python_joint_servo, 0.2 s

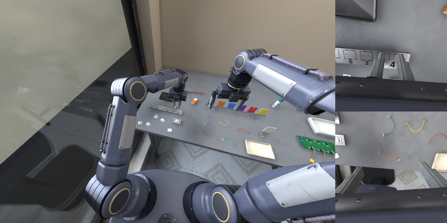R joints -5 12 8 91 -21 83 17, 428 -221 1021, 0 0 -100, 0 -100 0, 110. L joints -22 59 5 61 -24 72 24, 574 -5 850, 0 1 -100, -19 -98 -1, 24. Torso joints 420. Camera 49 6 1428, 62 6 -78, 10 -100 0
right.servo_j([-0.091, 0.206, 0.138, 1.583, -0.372, 1.446, 0.292])
right.gripper.move(0.110)
left.servo_j([-0.376, 1.021, 0.095, 1.057, -0.427, 1.250, 0.415])
left.gripper.move(0.024)
torso.move(0.420)

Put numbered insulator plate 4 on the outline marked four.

left.servo_j([-0.404, 1.047, 0.097, 1.048, -0.419, 1.238, 0.453])
left.gripper.move(0.022)
